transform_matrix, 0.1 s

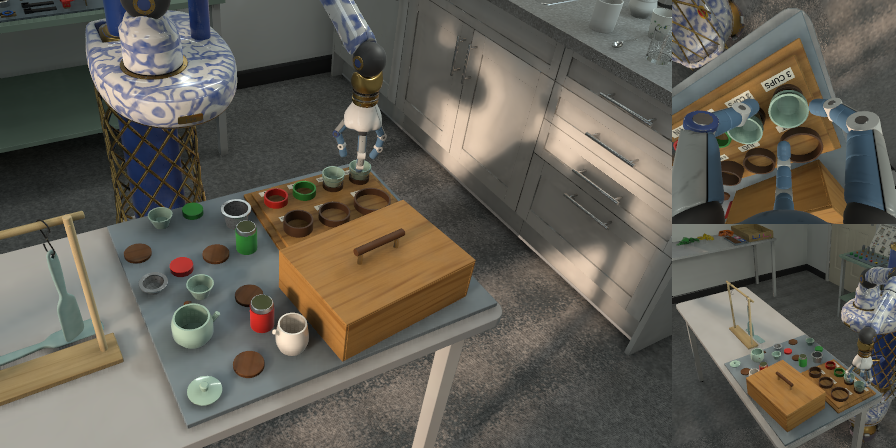R 418 389 98, 2 -2 -100, 82 57 0, 65, tips 0 -41 147, 35 21 147, -35 20 147. Base. Camera 1551 -265 979, -68 36 -64, 43 90 6
matrix: -0.572 0.820 0.016 0.418 0.820 0.572 -0.019 0.389 -0.025 0.003 -1.000 0.098; gripper: 0.065; thumb: 0.000 -0.041 0.147; index: 0.035 0.021 0.147; middle: -0.035 0.020 0.147
base: 0.000 0.000 0.000

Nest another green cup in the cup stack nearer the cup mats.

matrix: -0.579 0.815 0.008 0.415 0.815 0.579 -0.018 0.339 -0.020 -0.004 -1.000 0.107; middle: -0.035 0.020 0.146
